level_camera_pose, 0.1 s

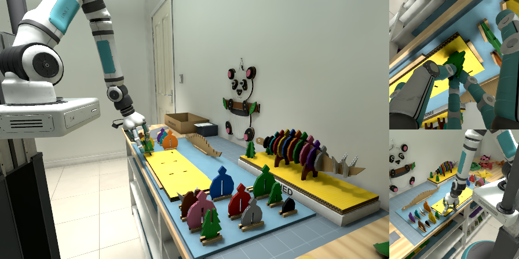R -238 276 949, 35 92 16, 84 -39 37, 2, tips 0 -8 145, 89 -29 145, 5 8 147, -5 8 147, -89 -29 145. Base. Camera 371, 0 22 97, 100 1 0
R440569487535592516584461537002t500500500i500500500m500500500r500500500l500500500 B500500500

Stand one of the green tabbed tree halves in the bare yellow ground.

R441569487533593515585464538010t500519486m484484485r515484485
